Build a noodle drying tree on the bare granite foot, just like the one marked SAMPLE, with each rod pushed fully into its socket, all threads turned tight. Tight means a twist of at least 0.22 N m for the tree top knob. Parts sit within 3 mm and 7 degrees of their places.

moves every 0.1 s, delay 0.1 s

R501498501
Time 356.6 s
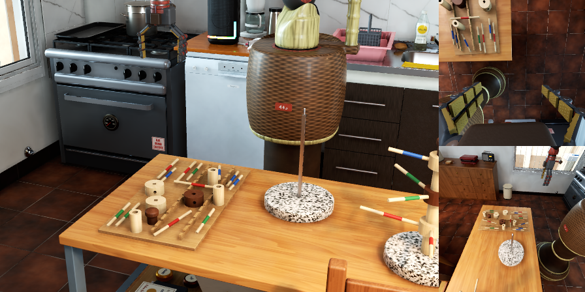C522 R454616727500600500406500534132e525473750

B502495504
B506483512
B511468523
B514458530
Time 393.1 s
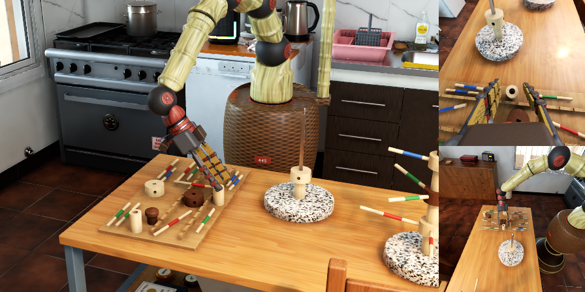C522 R502678616557581488479500402054e507556694

R501511501
R501508501
hold
hold
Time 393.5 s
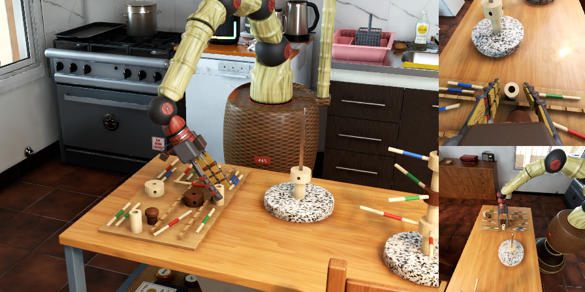C522 R502684616557581488479500402054e506560692

hold
R501499502500500500460
R501499501500500500460
R501499501500500500460
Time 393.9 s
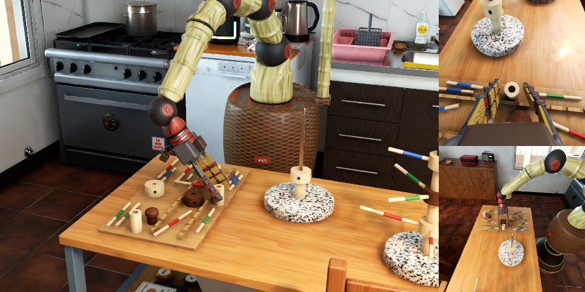C522 R502685616557581488479500402054e506560692

hold
R500498501500500500460
R500498501500500500460
R501498501500500500464
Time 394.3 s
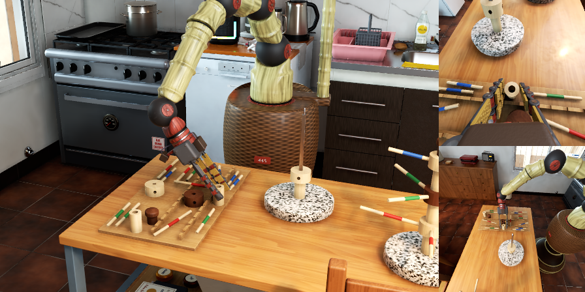C522 R502685616557581488479500402036e506560692

hold
hold
hold
R500495501
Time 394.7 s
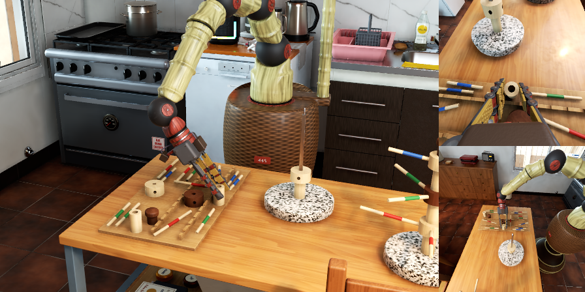C522 R502685616557581488479500402030e506560692

R500489501
R501477501
R502464501
R507453501
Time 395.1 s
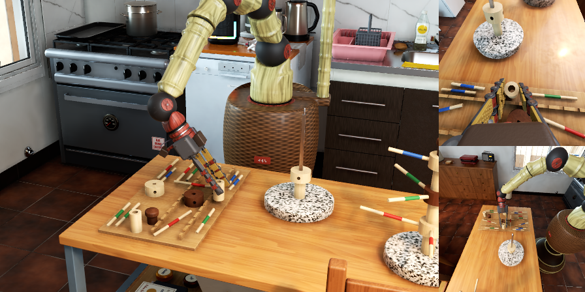C522 R502679616557581488479500402030e507558693

R515448501500500500500
R524448500
R531451501
R535455501
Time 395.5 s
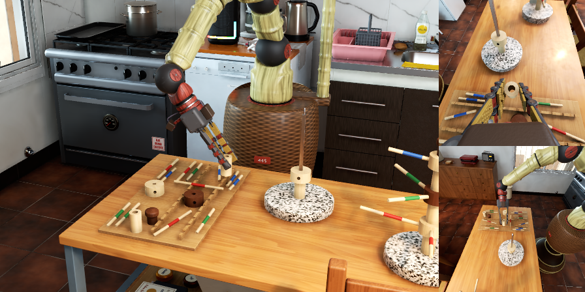C522 R507661616556582487478499402030e513545700

R537455501
R536455501
R536454501
R536454501
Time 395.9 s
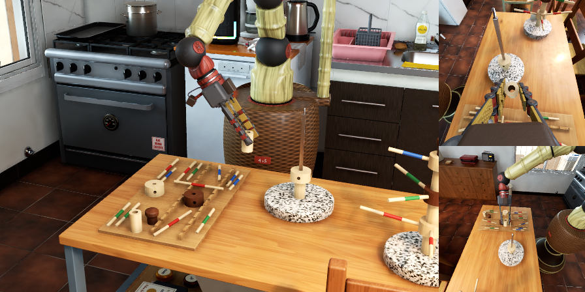C522 R523641616556582487478500402030e524534707

R535455501
R535455501
R535455501
R535455501
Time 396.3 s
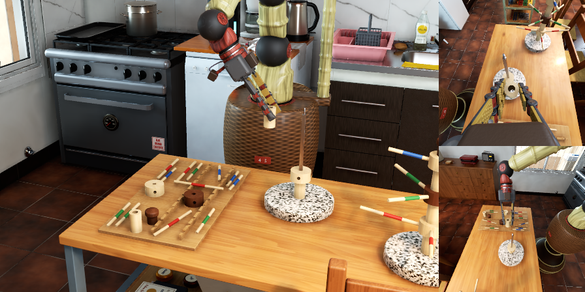C522 R536625615556582487478500402030e533526714

R534457502
R533467502
R531484502
R525498501
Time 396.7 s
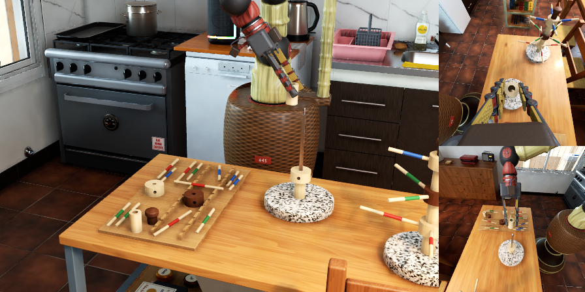C522 R553608616556582488479500402030e540520721

R516503500
R509503501
R505502502
hold
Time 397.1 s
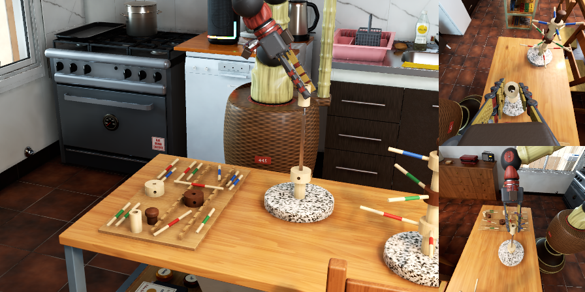C522 R559609615557582488479500402030e543520721

R501499502
hold
hold
hold
hold
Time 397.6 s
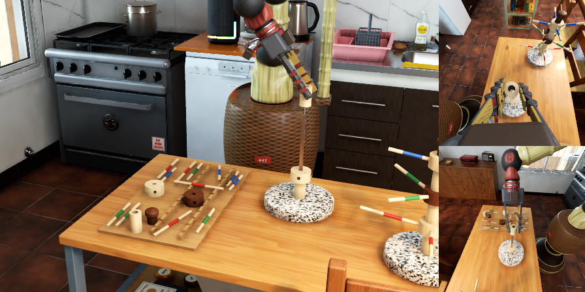C522 R560610615557581488479500402030e543520721

hold
R497498502
hold
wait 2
R500503501501500500500
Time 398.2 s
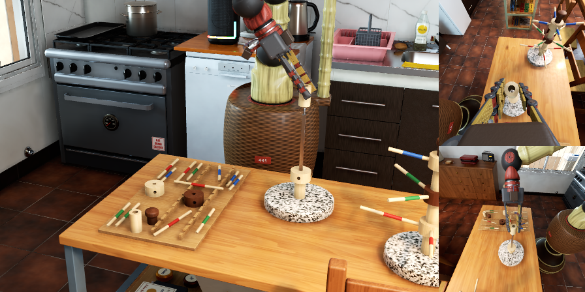C522 R559610615557581488479500402030e543519721

R500507500
R500511500501500500500
R499511500
R499509502
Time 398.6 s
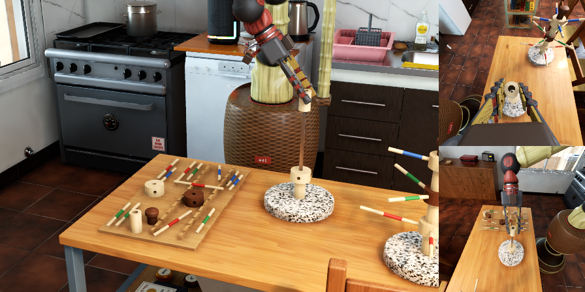C522 R560614615557582489479501402030e542521719

R499506502
R499504502
R499503501
hold
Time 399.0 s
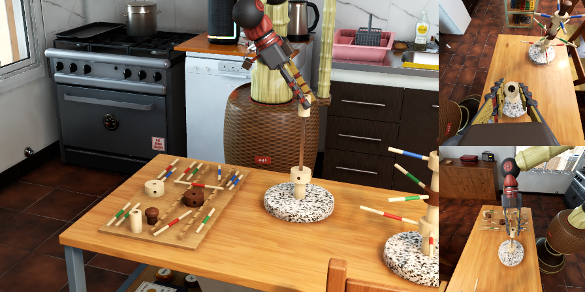C522 R560617615557582489479501402030e542521718

R499500501
hold
hold
R499503502
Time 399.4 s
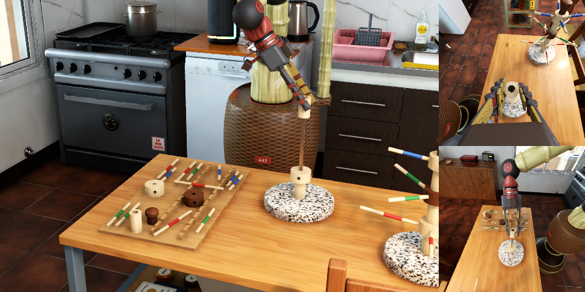C522 R560618615556582489479501402030e542522718

R499510502
R499522501
R499532501
R499539501
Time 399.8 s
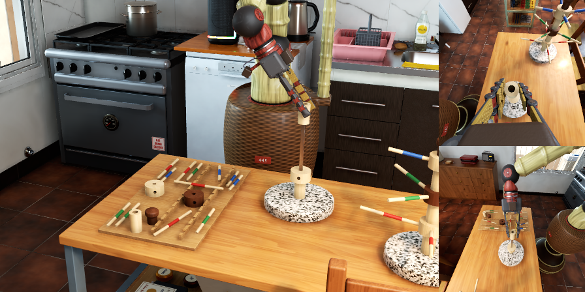C522 R560622615557582489479501402030e542523716

R499540501
R499541501
R499541501
R499538501
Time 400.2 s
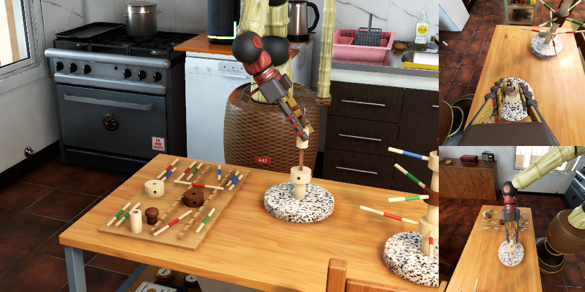C522 R560642615557582489479502402030e540528710

R499534501
R499524501
R499517501
R499510501
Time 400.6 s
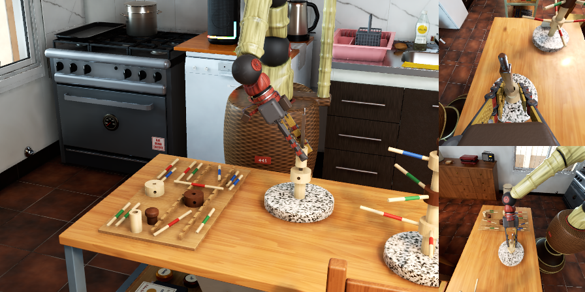C522 R560655615557582489479502402030e539534704

R500507501
R499503501
hold
hold
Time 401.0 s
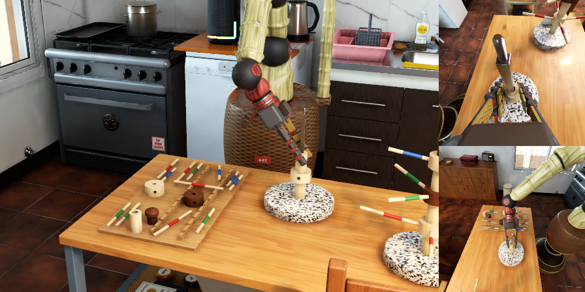C522 R560658615557582489479501402030e539536703

R499499501500500500520
hold
hold
hold
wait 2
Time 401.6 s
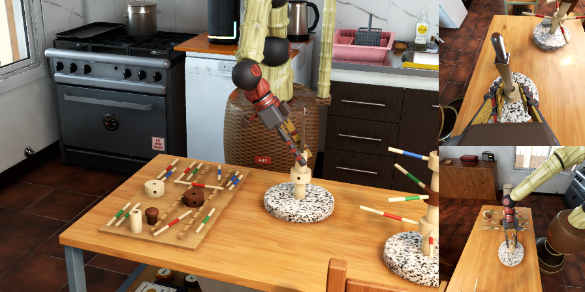C522 R560658615557582489479502402033e539536703

R500498502
hold
R497497502
R492495503
